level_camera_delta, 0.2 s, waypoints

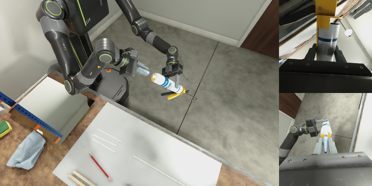R 20 529 447, 70 70 14, -14 32 -94, 16. L 170 688 470, -8 25 -96, 71 -67 -23, 50. Camera 1612, -1 85 53, 100 1 0

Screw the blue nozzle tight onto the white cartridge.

R507510502500500500493 L500499500500500500460
